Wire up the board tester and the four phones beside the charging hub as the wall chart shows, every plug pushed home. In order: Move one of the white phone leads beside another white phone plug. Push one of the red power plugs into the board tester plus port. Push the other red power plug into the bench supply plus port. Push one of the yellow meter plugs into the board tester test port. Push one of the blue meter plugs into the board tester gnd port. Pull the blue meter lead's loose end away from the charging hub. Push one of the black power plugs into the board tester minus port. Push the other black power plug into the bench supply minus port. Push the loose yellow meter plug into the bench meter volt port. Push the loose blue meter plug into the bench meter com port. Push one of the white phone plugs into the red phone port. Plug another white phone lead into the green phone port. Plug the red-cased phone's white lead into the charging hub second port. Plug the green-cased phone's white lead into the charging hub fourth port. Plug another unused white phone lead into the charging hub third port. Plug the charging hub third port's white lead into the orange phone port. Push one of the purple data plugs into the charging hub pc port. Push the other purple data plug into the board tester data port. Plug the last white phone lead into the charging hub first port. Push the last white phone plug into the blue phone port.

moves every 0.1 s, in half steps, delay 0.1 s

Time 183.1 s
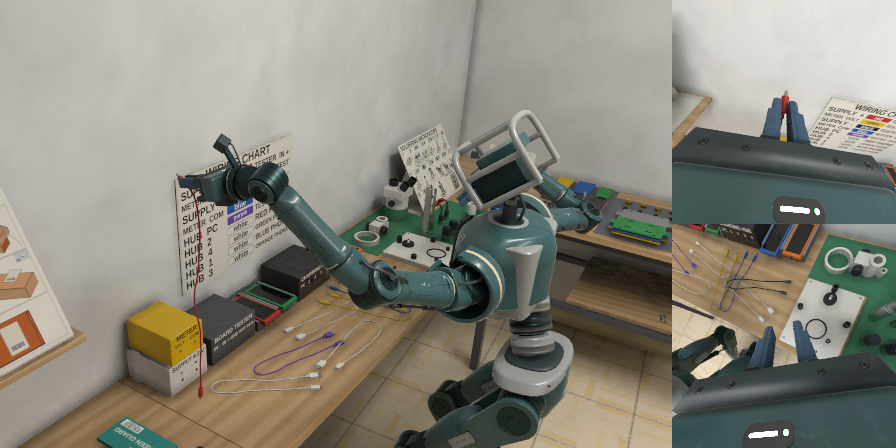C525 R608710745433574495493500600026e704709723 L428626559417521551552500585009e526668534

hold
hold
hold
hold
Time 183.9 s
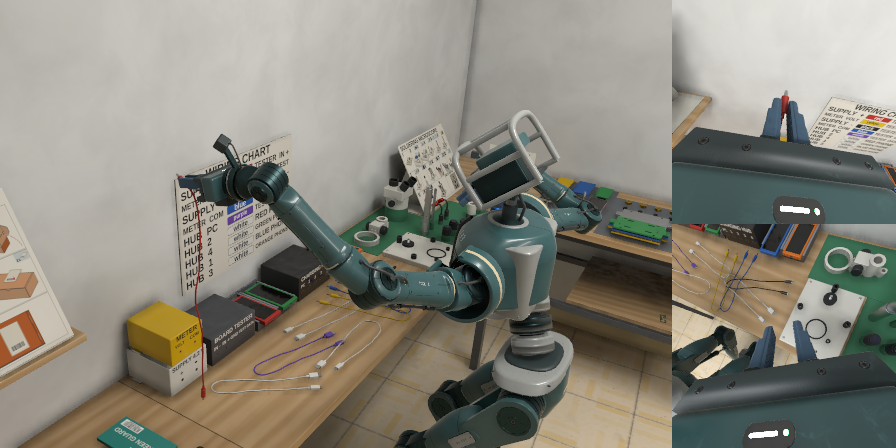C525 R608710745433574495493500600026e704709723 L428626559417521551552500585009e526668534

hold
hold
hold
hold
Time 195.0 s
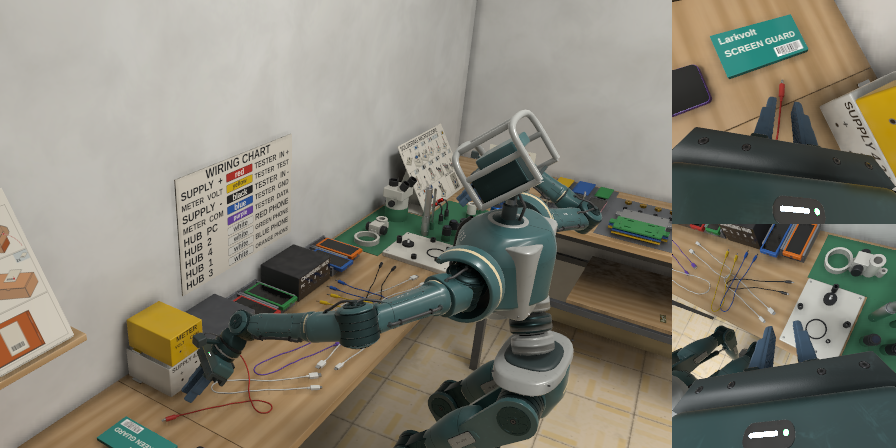C525 R608709745433574495493500600026e704709723 L422758552439574473460500592022e519692535

L499504496
hold
L500500500
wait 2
L492508497
L483518493500498500500
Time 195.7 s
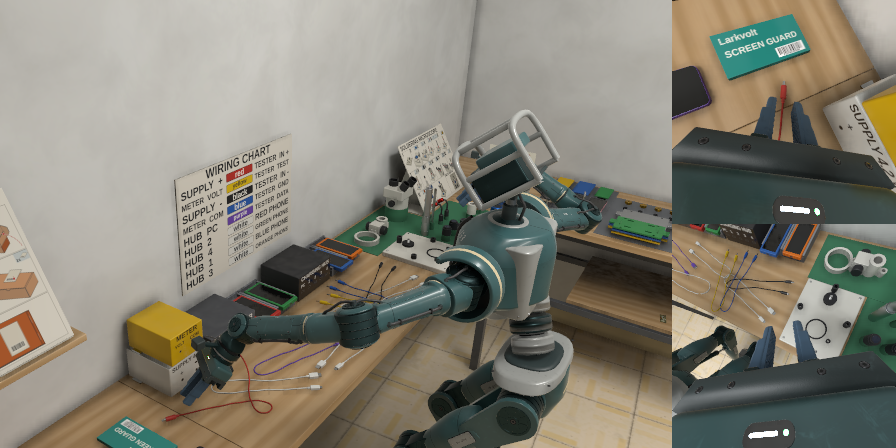C525 R608710745433574495493500600026e704709723 L422759551439574473460500592022e519693535

L473528489
L468536488500498500500
L472536489
L481530493
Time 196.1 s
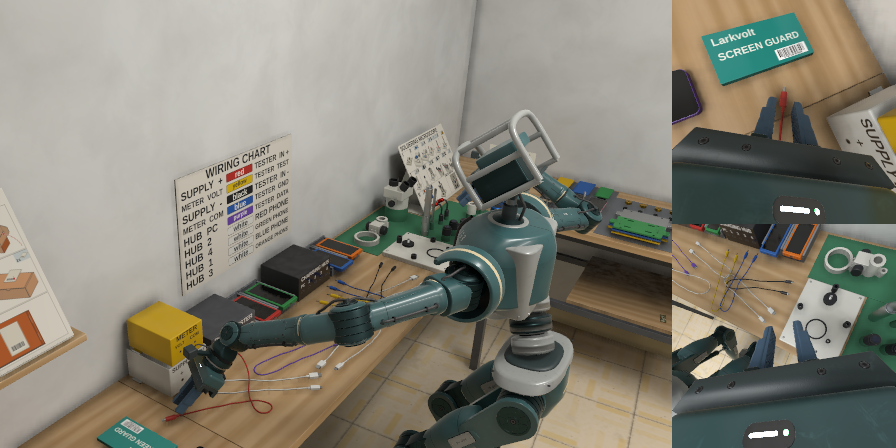C525 R608710745433574495493500600026e704709723 L417765548439574472459500591022e515695541

L491524496
L494520497
L498512500
hold
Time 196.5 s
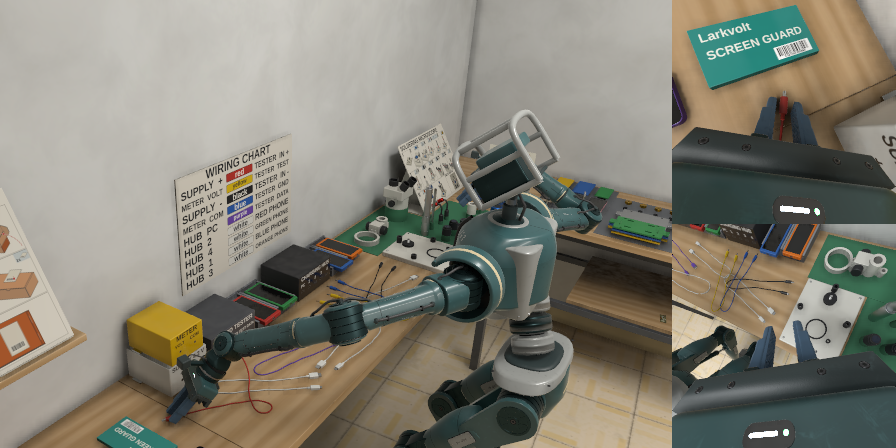C525 R609710745433574495493500600026e704709723 L414770547439574472459500591022e513698545

L498510500500498500478
hold
L501510494498500498500
hold
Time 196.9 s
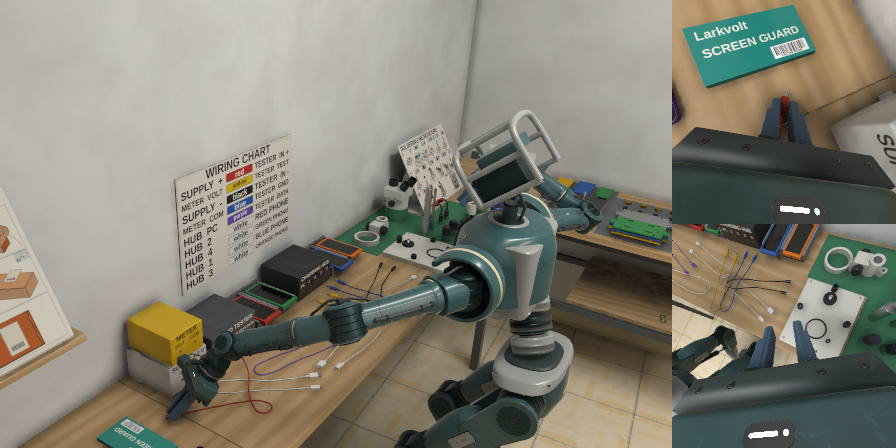C525 R609710745433574495493500600026e704709723 L413770549438574473458499591010e512698545

hold
hold
L506498491
L511484494
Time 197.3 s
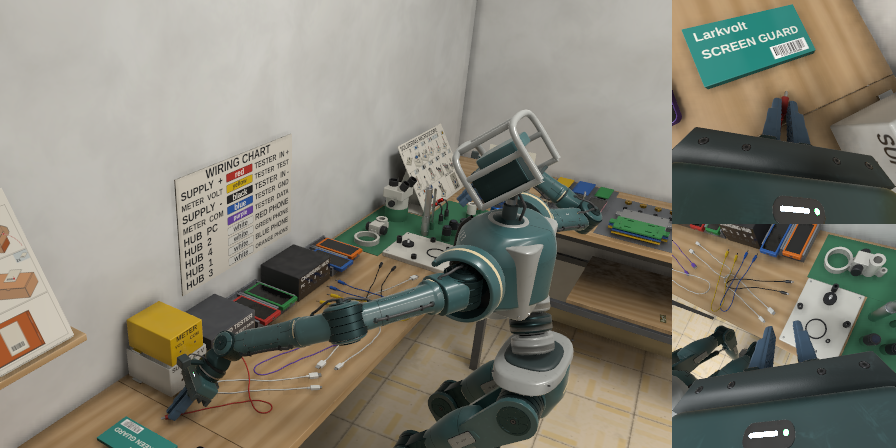C525 R608710745433574495493500600026e704709723 L413770548438574473459499591009e513698545

L516460503
Re500502500 L523442510500502500500e520468467
L526446513500520500500
L528460515500538500500
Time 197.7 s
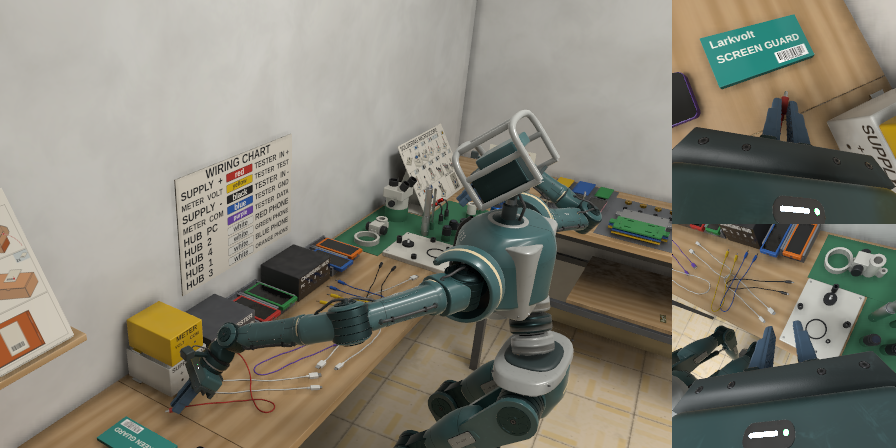C525 R608710745433574495493500600026e704709723 L417762548439574473459500591009e516694540

L529472519500550500500
L528478525500558498500
L522488534502560498500
L517498542502560498500
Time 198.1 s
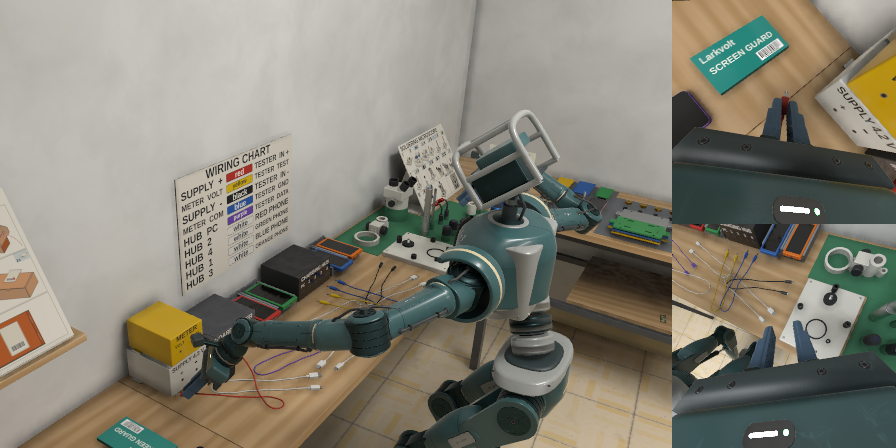C525 R608710745433574495493500600026e703709723 L423755553433574495493501600009e525693527

L512508547500560500500
L508514548500558500500
L502516543500550500500
L497518538500540500500
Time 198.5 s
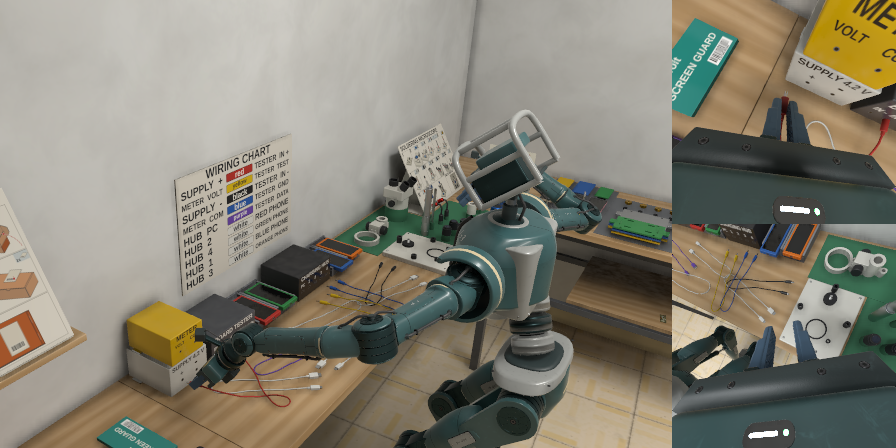C525 R608709745433574495493500600026e703709723 L426757564439574527540500592009e526694526

L490526531500522500500
L483532525
L483524517
L486510510500500500500
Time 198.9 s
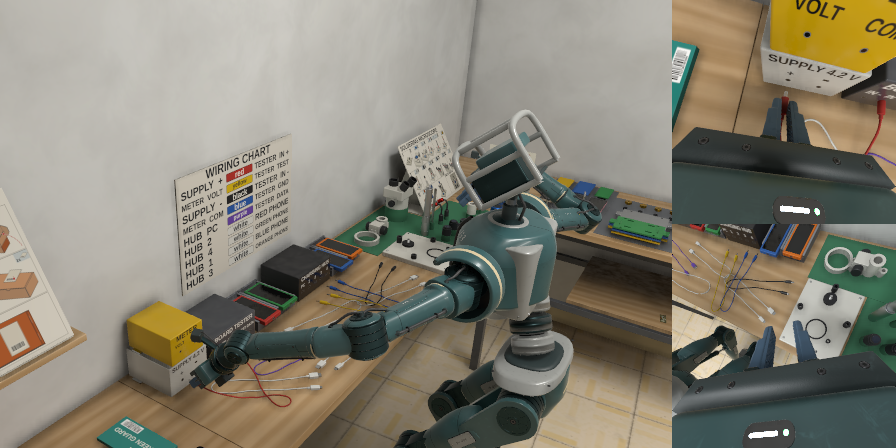C525 R608709745433574495493500600026e703709723 L423761569443574535552500585009e522696531

L491502504
L495502503
hold
hold
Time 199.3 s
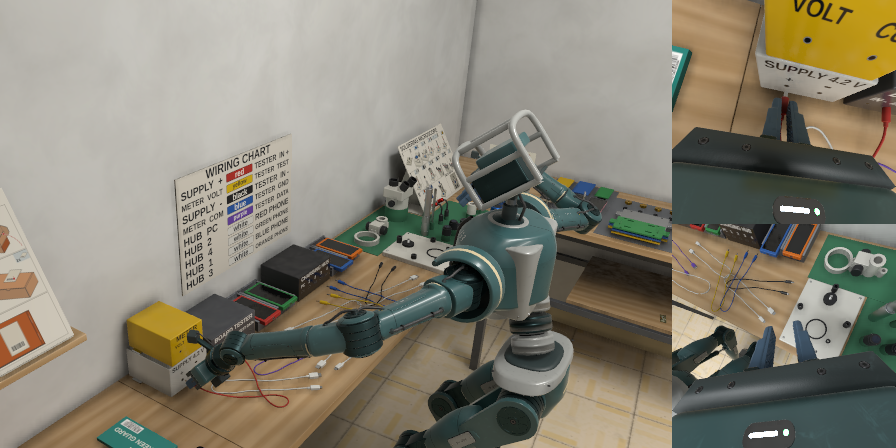C525 R608710745433574495493500600026e703709723 L421763571443574535552500585009e520696533

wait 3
L496498501
L491496503
L491496504
L491498504e494494509
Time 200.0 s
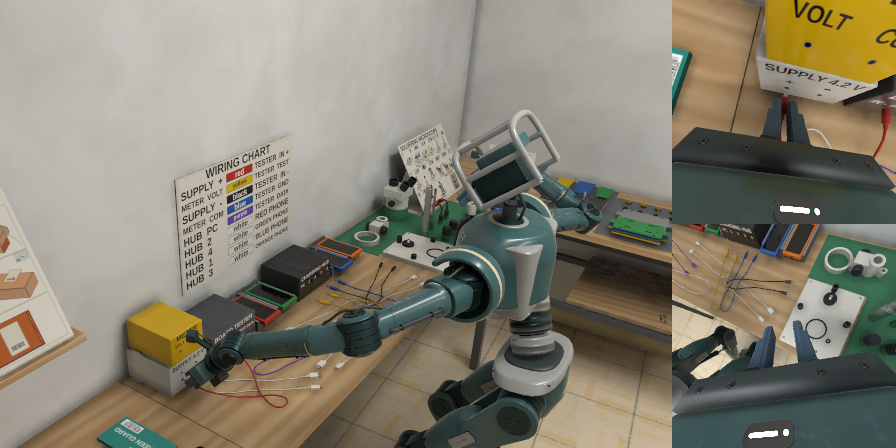C525 R608710745433574495493500600026e703709723 L420762571443574535552500585009e520697534

L493500507e492496511
L493500507e494496509
hold
hold
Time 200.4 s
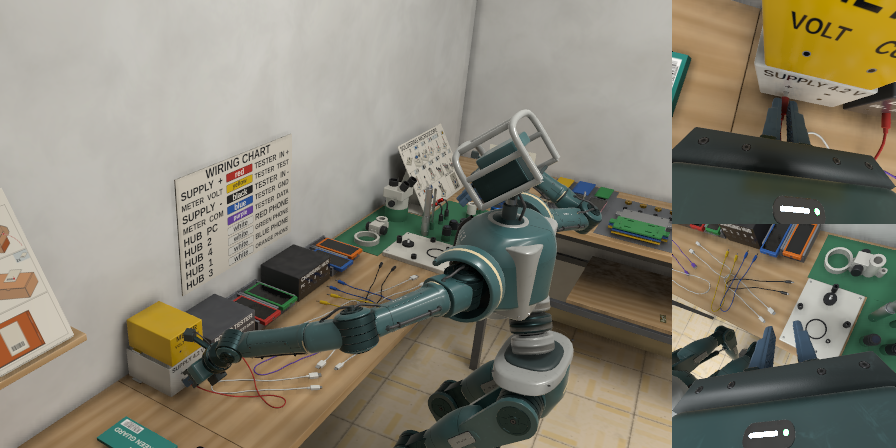C525 R608709745433574495493500600026e704709723 L419763572443575535552500585009e518696536

hold
L491498504
L488498508
L486498510
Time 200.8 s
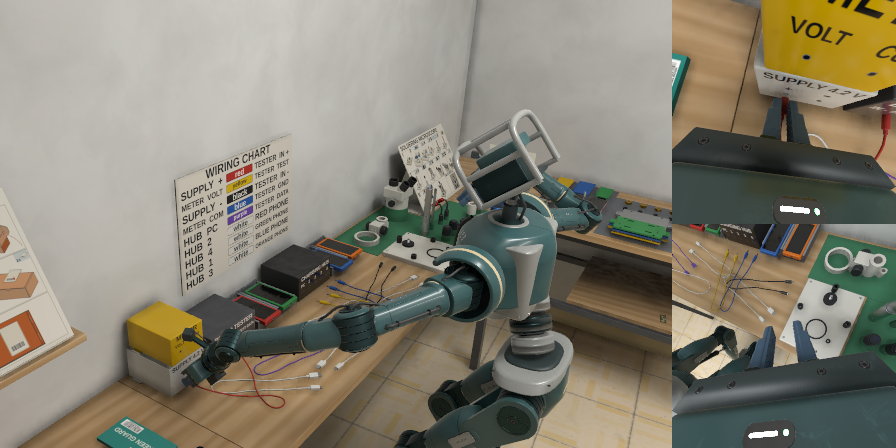C525 R608709745433574495493500600026e704709723 L418763572444575535552500585009e518696537

L484498511
L484498509
hold
L489498506
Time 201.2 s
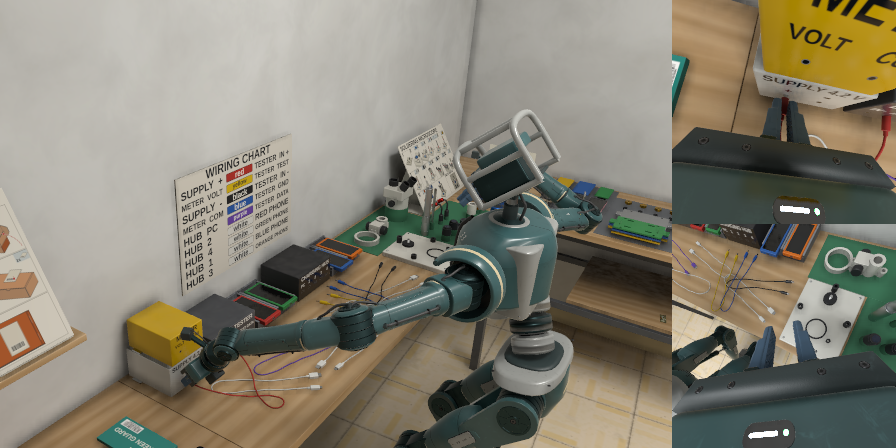C525 R609709745433574495493500600026e704709723 L418763572445576534553500585009e517696538

L491498504
L495498503
L498498502
hold
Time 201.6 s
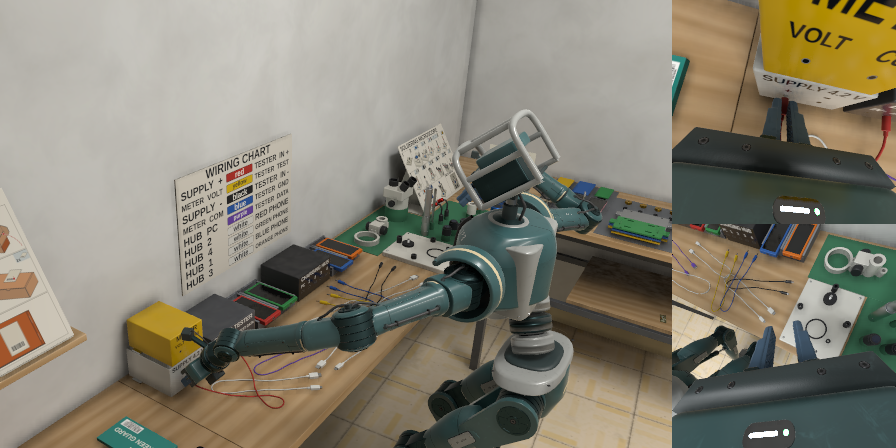C525 R608709745433574495493500600026e704709723 L418763572444575535552500585009e517696537

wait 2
L498496502498500498500
L498494500497500495500
L500494500494500491500
L498494500494500491500
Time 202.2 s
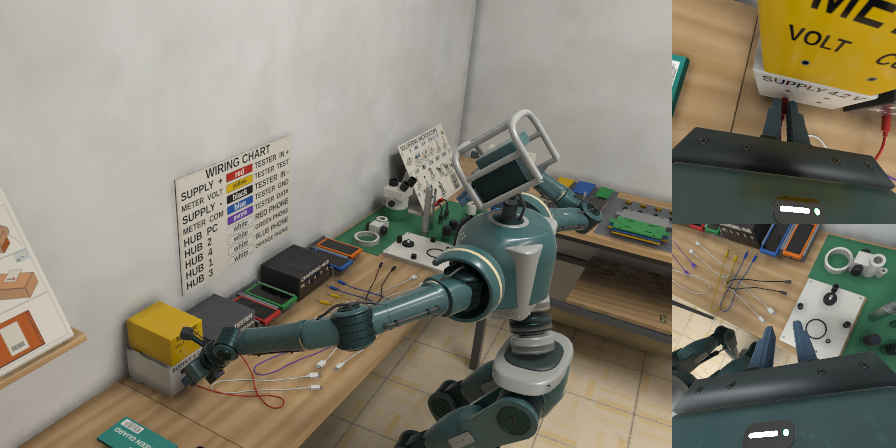C525 R608710745433574495493500600026e704709723 L418763572445577534552500585009e517696538

L495494503497500493500
L491496506
L486496508500500502500
L482496509
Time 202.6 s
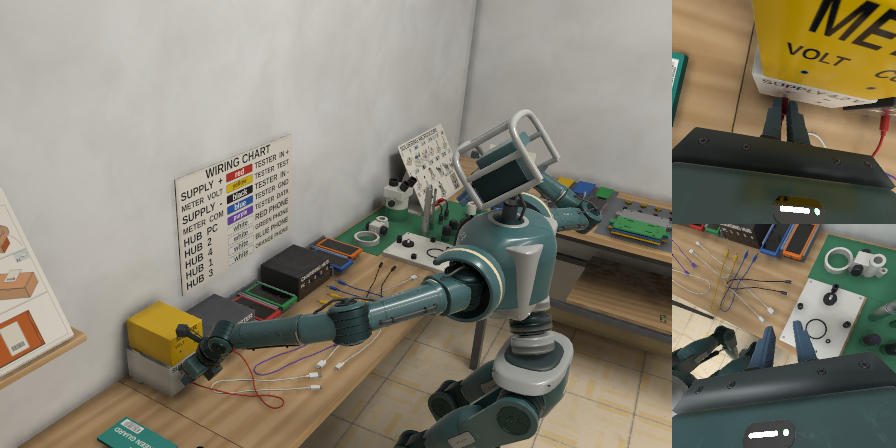C525 R608709745433574495493500600026e704709723 L418762572451581531552499585009e515695541

L482496509
hold
L486496508
L491496504
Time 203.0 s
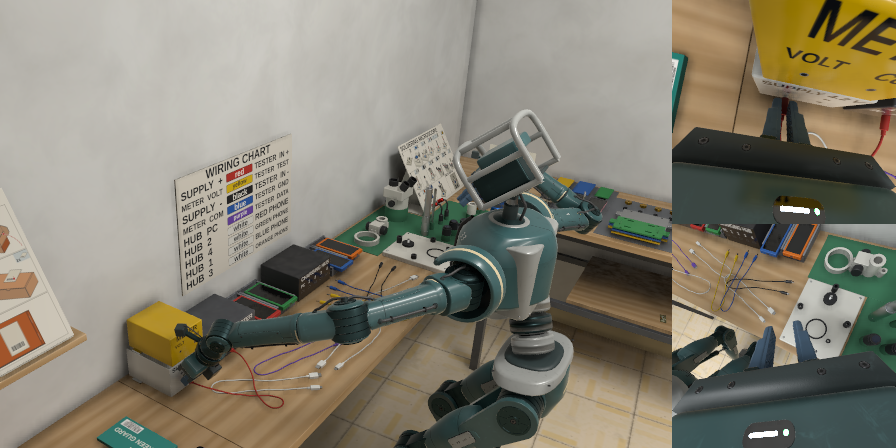C525 R609709745433574495493500600026e704709723 L418762572452582531553499585009e514695542

L493496503
L498496502
hold
hold
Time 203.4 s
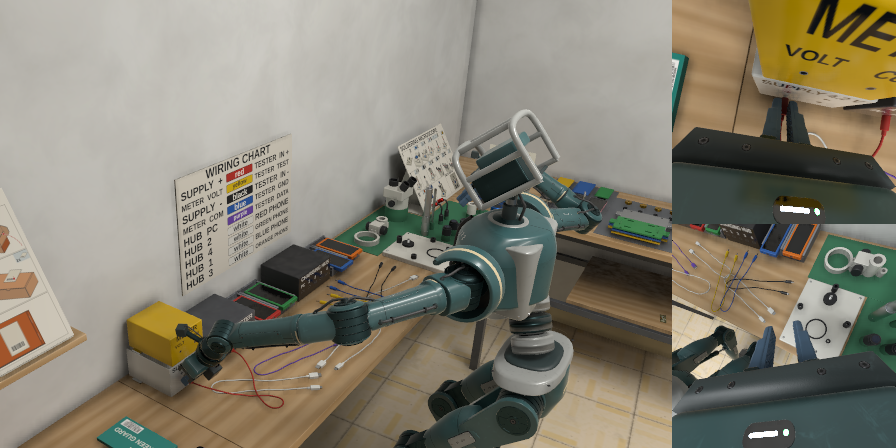C525 R608709745433574495493500600026e704709723 L418762572451581531553500585009e515695541

hold
L498498502505500507500
L498498502506500511500
L500500500509500516500
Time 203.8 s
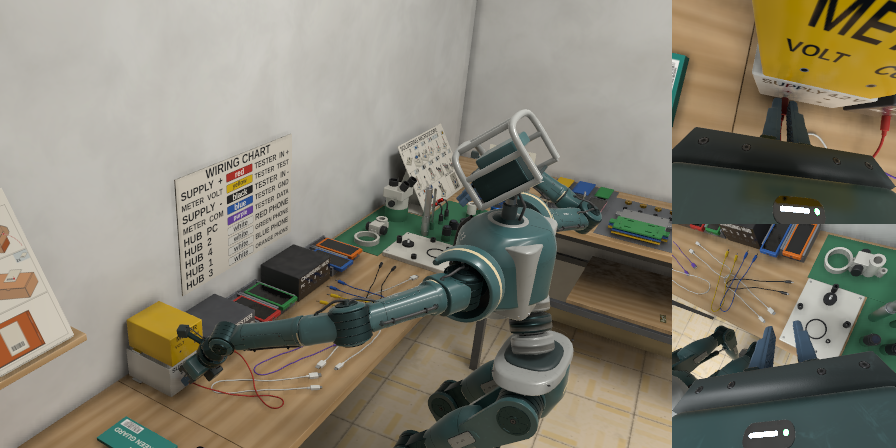C525 R608709745433574495493500600026e704709723 L418762572448579532553500585009e516695539

L500502500513500519500
L500502502513500519500
L500502502510500514500
L495500503505500507500
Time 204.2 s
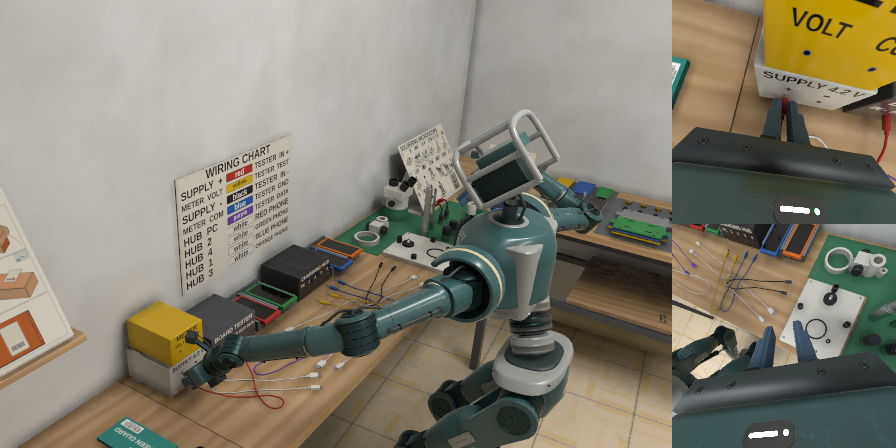C525 R608709745433574495493500600026e704709723 L418763572438569538552500585009e520698534

L491500506
L486498510
L484500511
L484500511
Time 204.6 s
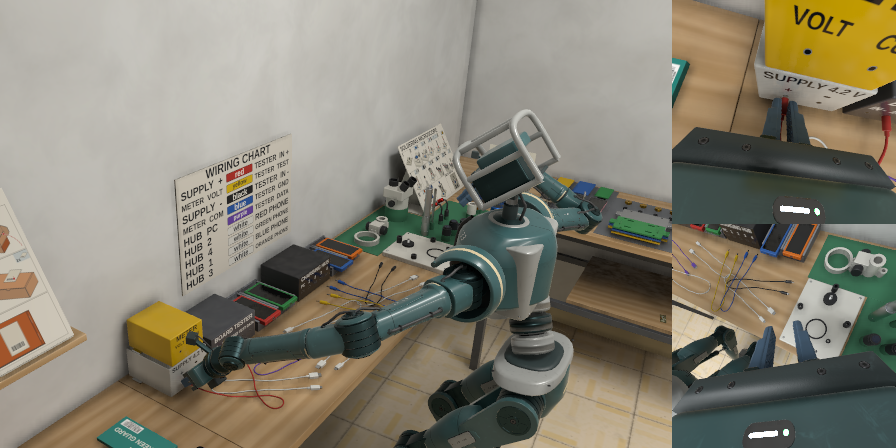C525 R609709745433574495493500600026e704709723 L418763572439569538553500585009e519698535

L488500508
L495498503
L500498502
L502498500
